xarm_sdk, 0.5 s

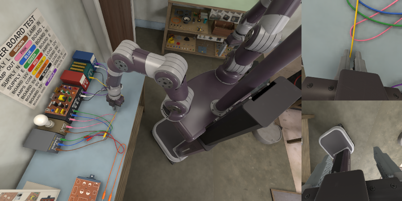R 189 -353 226, 0 0 -100, -35 -94 0, 94. L 316 416 36, -15 21 -96, 84 55 -1, 13. Base. Camera -81 448 872, 35 -27 -90, -56 -83 4
right.set_servo_cartesian([189.2, -353.2, 225.6, 179.8, 0.0, -20.4])
right.set_gripper_position(850)
left.set_servo_cartesian([316.3, 415.9, 35.6, -179.3, -15.3, 123.2])
left.set_gripper_position(116)
base.move(0.0, 0.0, 0.0)

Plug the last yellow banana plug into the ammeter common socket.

right.set_servo_cartesian([189.3, -353.2, 225.5, 179.8, 0.0, -20.4])
left.set_servo_cartesian([315.8, 416.0, 16.6, -179.4, -15.2, 123.2])
base.move(-0.2, 0.1, 0.0)
